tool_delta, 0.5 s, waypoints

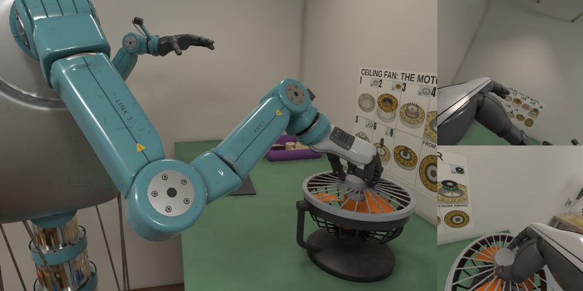R 267 254 578, 34 86 39, 77 -1 -64, 25, tips 17 19 124, 16 72 126, 6 45 63. L -71 -1 1007, 61 26 -75, -79 19 -58, 96, tips 15 12 123, 21 -106 124, 4 -106 125. Base. Camera 431, -1 30 96, 100 2 0

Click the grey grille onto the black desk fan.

R500502503500501500499t498500500i499500499m500500500 L499499501500500500500 B500500500
